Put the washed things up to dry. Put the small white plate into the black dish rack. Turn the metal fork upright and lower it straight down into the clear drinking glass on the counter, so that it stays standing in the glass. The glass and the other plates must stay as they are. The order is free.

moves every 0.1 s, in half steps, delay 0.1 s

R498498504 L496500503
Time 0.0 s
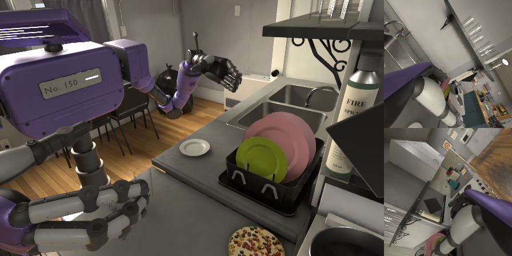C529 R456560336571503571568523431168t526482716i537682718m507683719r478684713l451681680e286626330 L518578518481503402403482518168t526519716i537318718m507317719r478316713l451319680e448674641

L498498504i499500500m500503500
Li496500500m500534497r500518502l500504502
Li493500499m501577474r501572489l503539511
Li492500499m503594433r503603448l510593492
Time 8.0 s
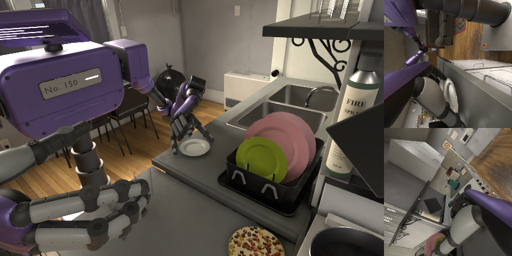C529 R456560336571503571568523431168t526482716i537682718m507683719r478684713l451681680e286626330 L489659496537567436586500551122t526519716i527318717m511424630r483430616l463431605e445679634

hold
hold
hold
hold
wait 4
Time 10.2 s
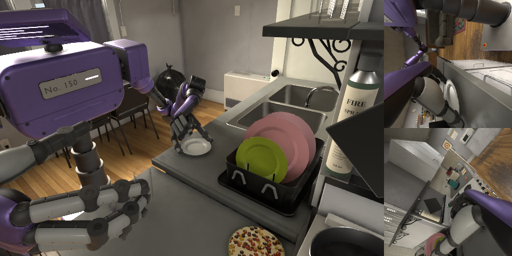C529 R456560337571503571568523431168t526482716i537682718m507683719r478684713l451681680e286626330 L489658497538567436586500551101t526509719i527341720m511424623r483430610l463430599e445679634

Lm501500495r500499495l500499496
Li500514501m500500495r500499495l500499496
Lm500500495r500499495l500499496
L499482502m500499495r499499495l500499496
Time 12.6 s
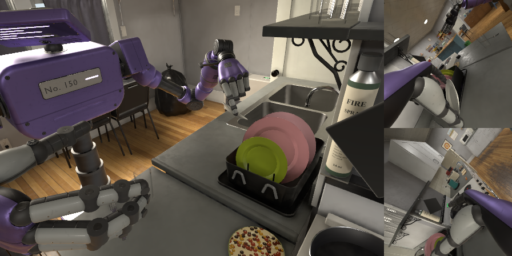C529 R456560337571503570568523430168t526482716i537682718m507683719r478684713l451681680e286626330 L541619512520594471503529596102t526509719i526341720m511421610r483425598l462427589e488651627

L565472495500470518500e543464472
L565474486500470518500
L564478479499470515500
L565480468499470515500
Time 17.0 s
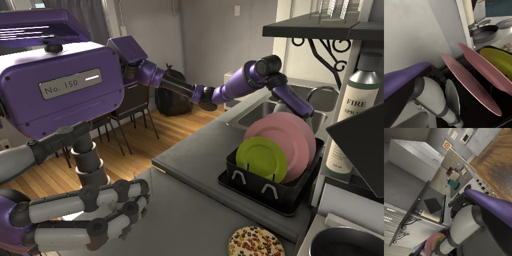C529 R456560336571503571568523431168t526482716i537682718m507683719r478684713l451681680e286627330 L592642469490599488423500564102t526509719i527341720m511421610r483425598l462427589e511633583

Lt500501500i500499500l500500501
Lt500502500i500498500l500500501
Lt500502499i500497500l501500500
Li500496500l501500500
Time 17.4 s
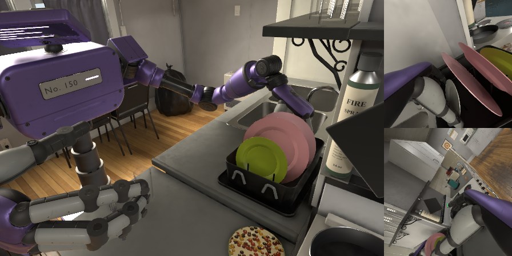C529 R456560336571503571568523431168t526482716i537682718m507683719r478684713l451681680e286627330 L593642469490599488423500564105t526512718i527339720m511421610r483425598l461427590e511633583

L497498501t500504499i500485499m500502509r500504505l501503506
Lt500505499i500486499m500501510r500505507l501502505
Lt500505499m500501510r500503511l501503510
Lt500501500i500498500m499500510r500501507
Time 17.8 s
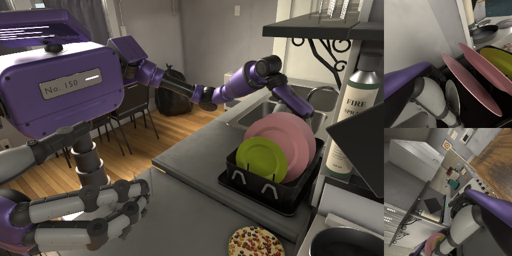C529 R456560336571503571568523431168t526482716i537682718m507683719r478684713l451681680e286627330 L593642469490599488423500564117t526516717i526323719m511423618r483429604l462430594e511633583

Lt500498500m499501509l500500505
Li500497499m500501507r500500504l501500503
L499494502t500499500m500500504l501500503
Lm500500502r500500504
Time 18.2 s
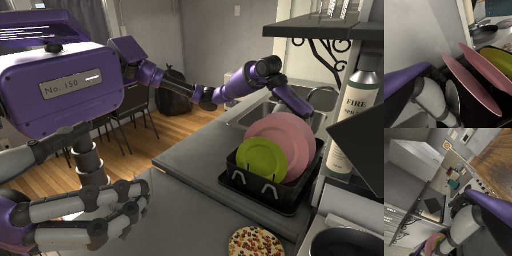C529 R456560336571503571568523431168t526482716i537682718m507683719r478684713l451681680e286627330 L593642469490599488423500564113t526514717i526326720m511424629r483429611l462431601e511633583

L498490504t500502500i500494498r500500503l501501502
L499476506t500504499i500492498
L503454508
L508426511
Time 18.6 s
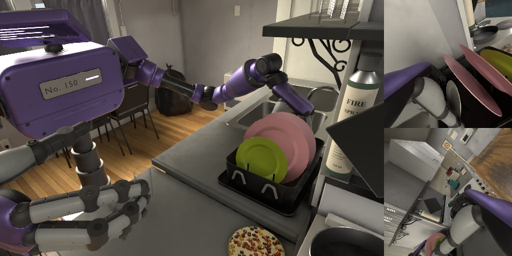C529 R456560336571503571568523431168t526482716i537682718m507683719r478684713l451681680e286627330 L593639470490599488423500564119t526517717i526321718m511424630r483430615l463432604e511632583

L510408516
L509398518
L504400522501500498500
L490406538499500493500
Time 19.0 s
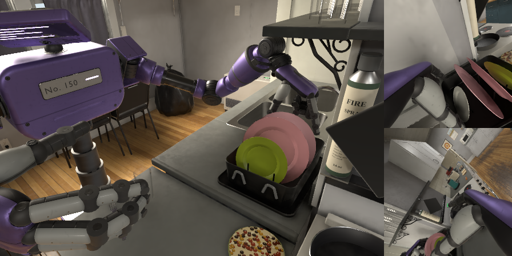C529 R456560337571503571568523430168t526482716i537682718m507683719r478684713l451681680e286627330 L595620473490599488423500564122t526519716i526318717m511424630r483429615l463432604e516622580

L472418555497498487500
L453440575493498483500
L438462588494500481500
L432482591494500481500
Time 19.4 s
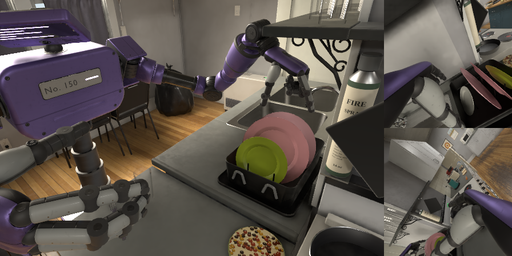C529 R456560336570503571569523431168t526482716i537682718m507683719r478684713l451681680e286627330 L589604486503599484423512562122t526519716i526318717m511424630r483429615l463432604e517619589

L431490588496500482500
L435494581498500486500
L444494572500500491500
L460498554504502497500
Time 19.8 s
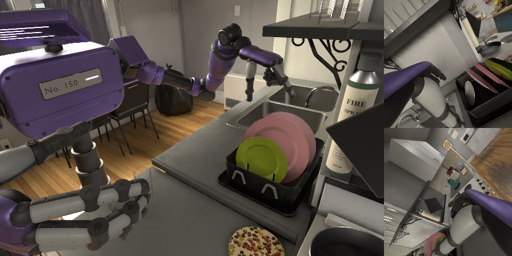C529 R456560337570503571569523431168t526482716i537682718m507683719r478684713l451681680e286627330 L576601503522595478426531559122t526519716i526318717m511424630r483429615l463432604e507630614

L477502533505502503500
L488502514
L496502504504502506500
hold
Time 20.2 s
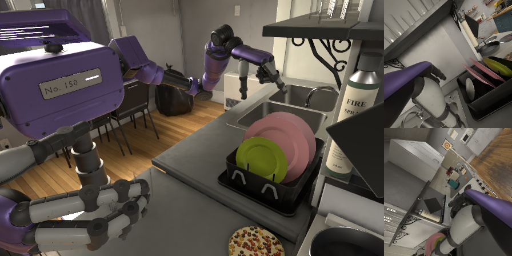C529 R456560337571503571568523431168t526482716i537682718m507683719r478684713l451681680e286627330 L572601509524595478427533560122t526519716i526318717m511424630r483429615l463432604e503633623

hold
hold
L496498503
hold
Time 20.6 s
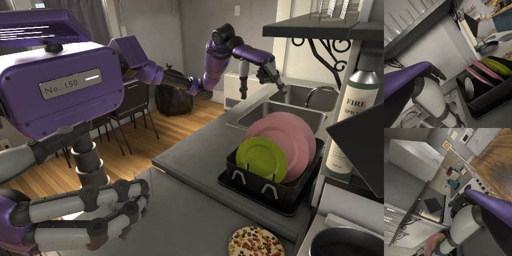C529 R456560337571503571568523431168t526482716i537682718m507683719r478684713l451681680e286627330 L572601509523595479426531560122t526519716i526318717m511424630r483429615l463432604e504632622

L498500504
L498500504
hold
hold
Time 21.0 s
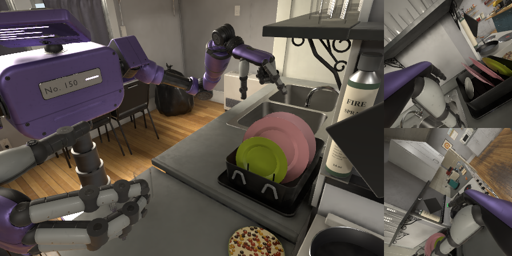C529 R456560336571503571568523431168t526482716i537682718m507683719r478684713l451681680e286627330 L572601509523595479426531560122t526519716i526318717m511424630r483429615l463432604e504632622

hold
hold
hold
hold
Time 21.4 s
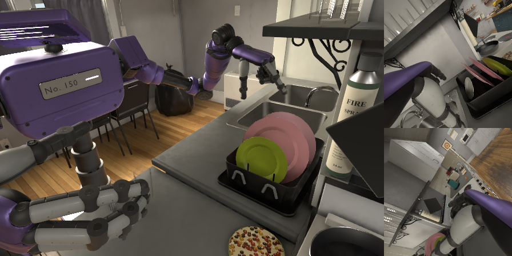C529 R456560336571503571568523431168t526482716i537682718m507683719r478684713l451681680e286627330 L572601509523595479426531560122t526519716i526318717m511424630r483429615l463432604e504632622

hold
hold
hold
hold
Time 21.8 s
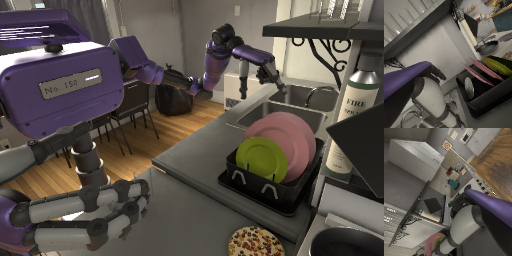C529 R456560336571503571568523431168t526482716i537682718m507683719r478684713l451681680e286627330 L572601509523595479426531560122t526519716i526318717m511424630r483429615l463432604e504632622

hold
hold
hold
hold
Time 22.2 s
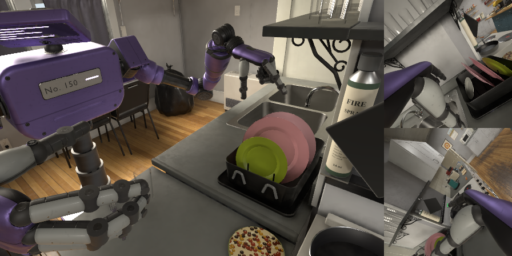C529 R456560336571503571568523431168t526482716i537682718m507683719r478684713l451681680e286627330 L572601509523595479426531560122t526519716i526318717m511424630r483429615l463432604e504632622

hold
hold
hold
hold
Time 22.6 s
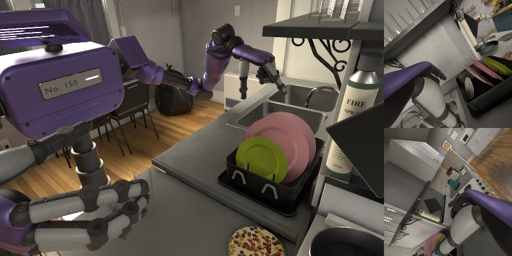C529 R456560336571503571568523431168t526482716i537682718m507683719r478684713l451681680e286627330 L572601509523595479426531560122t526519716i526318717m511424630r483429615l463432604e504632622

hold
hold
hold
hold
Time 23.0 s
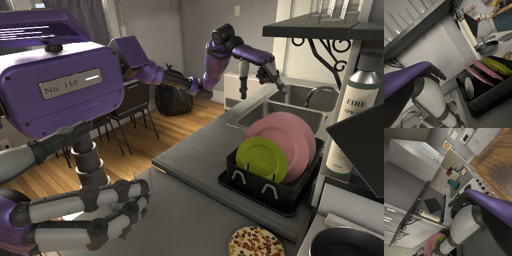C529 R456560336571503571568523431168t526482716i537682718m507683719r478684713l451681680e286627330 L572601509523595479426531560122t526519716i526318717m511424630r483429615l463432604e504632622

hold
hold
hold
hold
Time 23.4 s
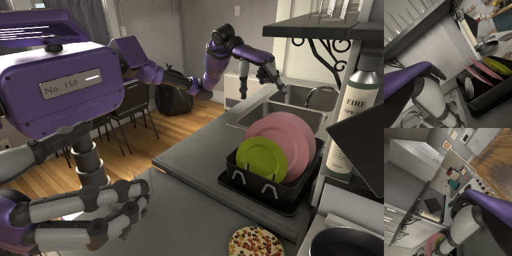C529 R456560336571503571568523431168t526482716i537682718m507683719r478684713l451681680e286627330 L572601509523595479426531560122t526519716i526318717m511424630r483429615l463432604e504632622

hold
hold
hold
hold
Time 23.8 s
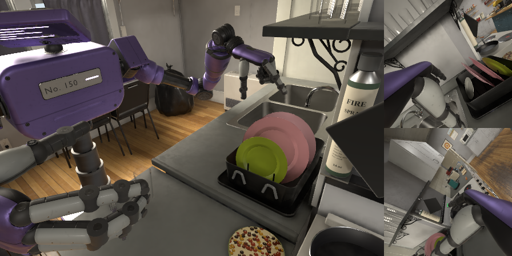C529 R456560336571503571568523431168t526482716i537682718m507683719r478684713l451681680e286627330 L572601509523595479426531560122t526519716i526318717m511424630r483429615l463432604e504632622

hold
hold
hold
hold
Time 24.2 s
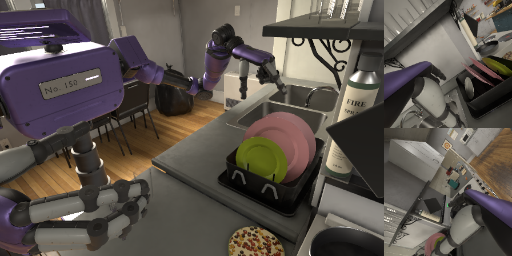C529 R456560336571503571568523431168t526482716i537682718m507683719r478684713l451681680e286627330 L572601509523595479426531560122t526519716i526318717m511424630r483429615l463432604e504632622

hold
hold
hold
hold
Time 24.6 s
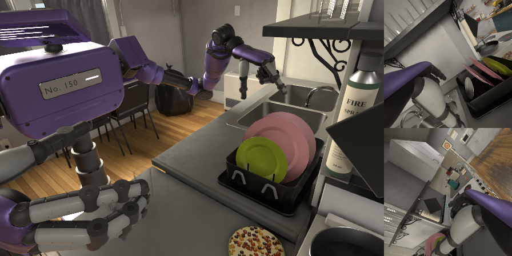C529 R456560336571503571568523431168t526482716i537682718m507683719r478684713l451681680e286627330 L572601509523595479426531560122t526519716i526318717m511424630r483429615l463432604e504632622

hold
hold
hold
hold
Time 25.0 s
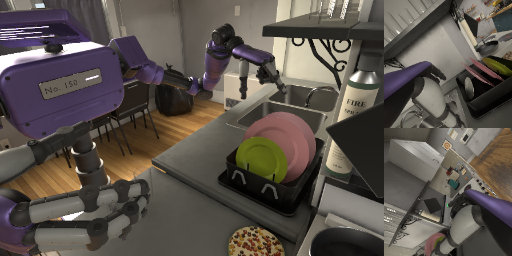C529 R456560336571503571568523431168t526482716i537682718m507683719r478684713l451681680e286627330 L572601509523595479426531560122t526519716i526318717m511424630r483429615l463432604e504632622

hold
hold
hold
hold
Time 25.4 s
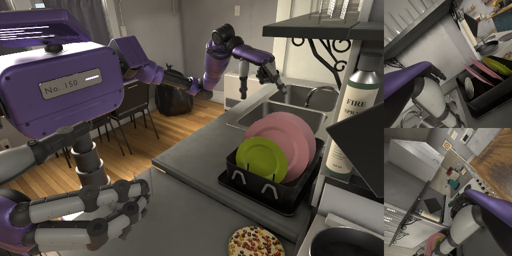C529 R456560336571503571568523431168t526482716i537682718m507683719r478684713l451681680e286627330 L572601509523595479426531560122t526519716i526318717m511424630r483429615l463432604e504632622

hold
hold
hold
hold
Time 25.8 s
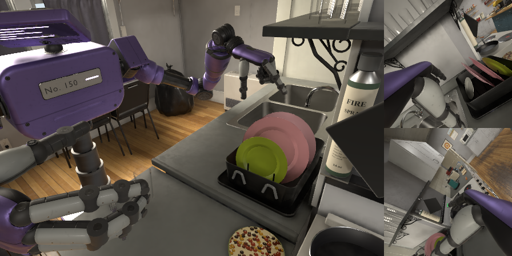C529 R456560336571503571568523431168t526482716i537682718m507683719r478684713l451681680e286627330 L572601509523595479426531560122t526519716i526318717m511424630r483429615l463432604e504632622

hold
hold
hold
hold
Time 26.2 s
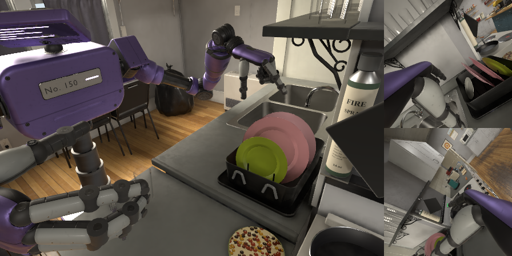C529 R456560336571503571568523431168t526482716i537682718m507683719r478684713l451681680e286627330 L572601509523595479426531560122t526519716i526318717m511424630r483429615l463432604e504632622

hold
hold
hold
hold
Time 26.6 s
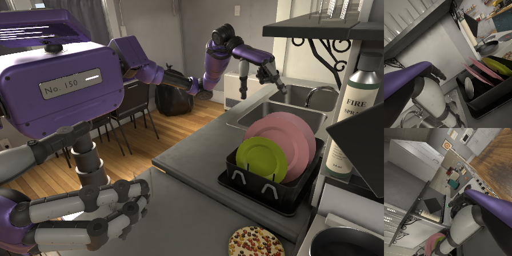C529 R456560336571503571568523431168t526482716i537682718m507683719r478684713l451681680e286627330 L572601509523595479426531560122t526519716i526318717m511424630r483429615l463432604e504632622

hold
hold
hold
hold
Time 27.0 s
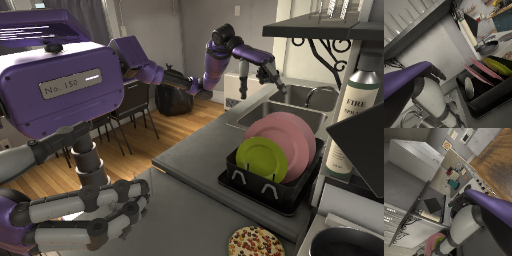C529 R456560336571503571568523431168t526482716i537682718m507683719r478684713l451681680e286627330 L572601509523595479426531560122t526519716i526318717m511424630r483429615l463432604e504632622

hold
hold
hold
hold
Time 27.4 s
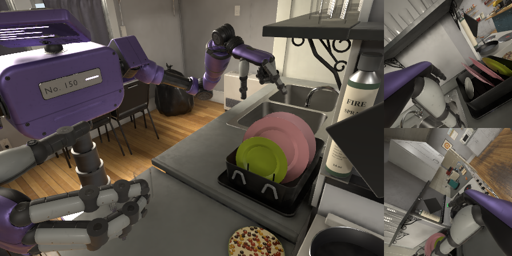C529 R456560336571503571568523431168t526482716i537682718m507683719r478684713l451681680e286627330 L572601509523595479426531560122t526519716i526318717m511424630r483429615l463432604e504632622

hold
hold
hold
hold
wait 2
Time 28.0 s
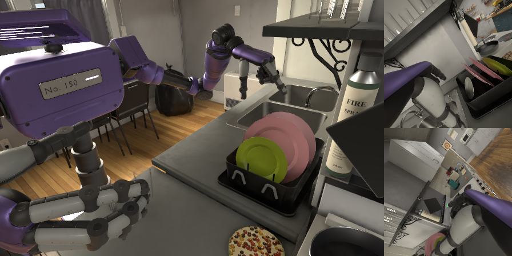C529 R456560336571503571568523431168t526482716i537682718m507683719r478684713l451681680e286627330 L572601509523595479426531560122t526519716i526318717m511424630r483429615l463432604e504632622

hold
hold
hold
hold
hold
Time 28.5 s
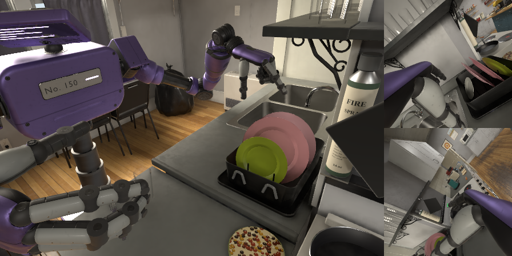C529 R456560336571503571568523431168t526482716i537682718m507683719r478684713l451681680e286627330 L572601509523595479426531560122t526519716i526318717m511424630r483429615l463432604e504632622

hold
hold
hold
hold
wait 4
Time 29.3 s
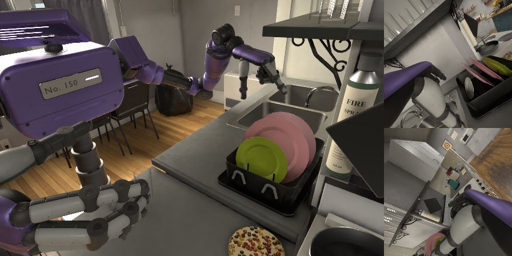C529 R456560336571503571568523431168t526482716i537682718m507683719r478684713l451681680e286627330 L572601509523595479426531560122t526519716i526318717m511424630r483429615l463432604e504632622

hold
hold
hold
hold
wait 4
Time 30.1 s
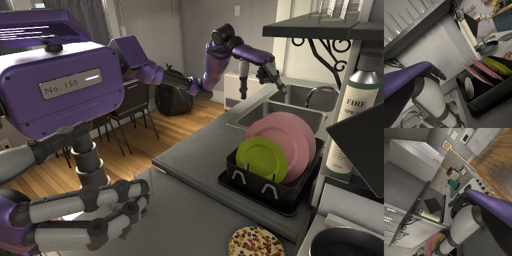C529 R456560336571503571568523431168t526482716i537682718m507683719r478684713l451681680e286627330 L572601509523595479426531560122t526519716i526318717m511424630r483429615l463432604e504632622

hold
hold
hold
hold
hold
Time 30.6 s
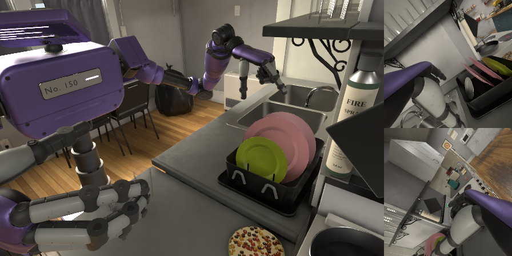C529 R456560336571503571568523431168t526482716i537682718m507683719r478684713l451681680e286627330 L572601509523595479426531560122t526519716i526318717m511424630r483429615l463432604e504632622

hold
hold
hold
hold
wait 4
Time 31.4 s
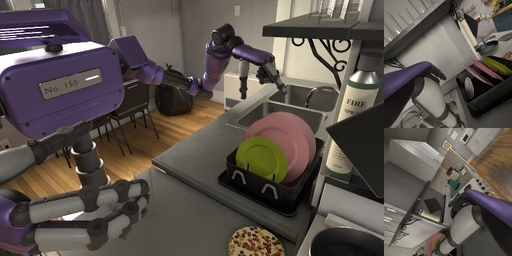C529 R456560336571503571568523431168t526482716i537682718m507683719r478684713l451681680e286627330 L572601509523595479426531560122t526519716i526318717m511424630r483429615l463432604e504632622

hold
hold
hold
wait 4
Ri498500500m500491500r500499500
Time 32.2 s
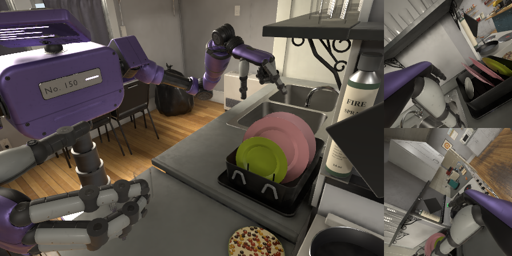C529 R456560336571503571568523431168t526482716i537682718m507683719r478684713l451681680e286627330 L572601509523595479426531560122t526519716i526318717m511424630r483429615l463432604e504632622

Ri495500500m500450492r500469501l501490505
Ri492500499m502408456r501417481l505446510
Ri492500499m503412426r504392429l512397480
Rm502449424r504426411l511401430
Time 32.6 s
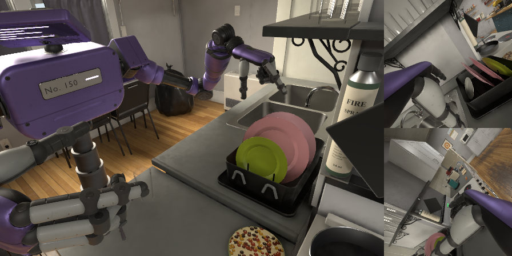C529 R456560336571503571568523431136t526482716i531682718m509607693r478621705l454644691e286627330 L572601509523595479426531560122t526519716i526318717m511424630r483429615l463432604e504632622

Rm501484456r503473428l505448423
Rm501496484r501498470l501492451
Rm501499495r501500492l500503482
Rt500502501i500492502r500500497l501501491
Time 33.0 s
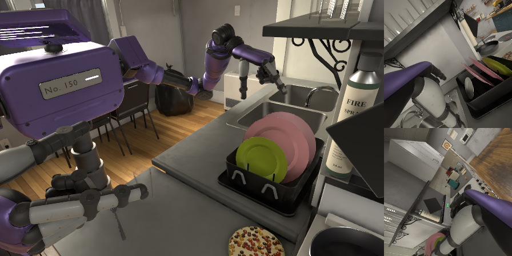C529 R456560336571504571568523431122t526481716i527682717m510576632r482570618l462568612e286626330 L572601509523595479426531560122t526519716i526318717m511424630r483429615l463432604e504632622

R495502506496498500500t500510502i500482502
R489510513489496499500t500511502i500482502r500500498
R481522524479492496500t500513501i500487500
R472534538470486496500i500489500
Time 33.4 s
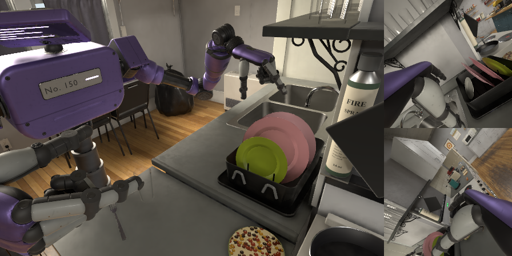C529 R455562338569507572570519431104t527490718i527663720m511576630r483570616l462568604e285627330 L572601509523595479426531560122t526519716i526318717m511424630r483429615l463432604e504632622

R464546549460480495500i500489500
R460552558453478495500i500488500
R458558562451476495500t499503498i499489500
R457558563451474495500t500509499i500489500
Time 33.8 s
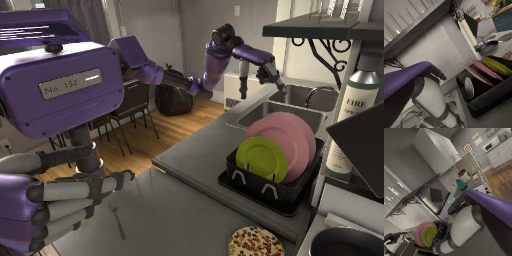C529 R447574349560529575579495439089t527497718i527649720m511576630r483570616l462568604e279629332 L571601509523595479426531560122t526519716i526318717m511424630r483429615l463432604e504632622

R457558563449474495500t500510500i500488500
R456558565450474497500t500511500i500488500
R455558567450474497500t500512500i500488495
R457560568450474497500t500511500i500488487
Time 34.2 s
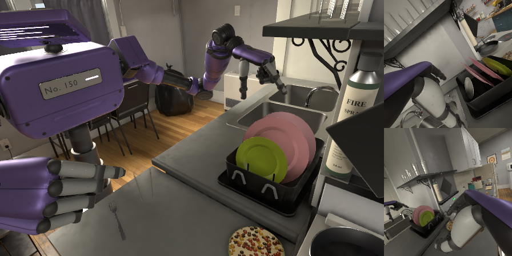C529 R438589363549555568587472459069t526510718i526634719m511576630r483570616l462568604e272630333 L571601509522595479426531560122t526519716i526318717m511424630r483429615l463432604e504632622

R456560570450474497500t500511500i502488480
R454560569450474497500t500511500i502489484
R453562571450474497500t500511500i501497492
R456560570452474498500t500511499i500497498
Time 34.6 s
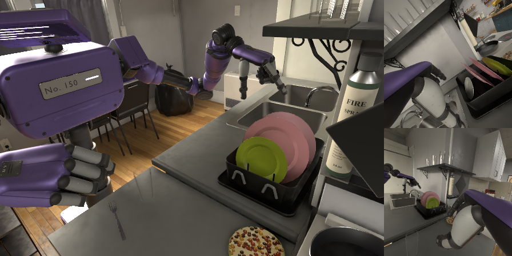C529 R428604376542576549590458488047t526524718i529618699m511576630r483570616l462568604e266630334 L572601509522595479426531560122t526519716i526318717m511424630r483429615l463432604e504632622

R468544551467480499500t500512492i500497500
R483522525484488501500t501513488
R491510509494492504500t502512481
R492506507498494504500t502511487i500498499
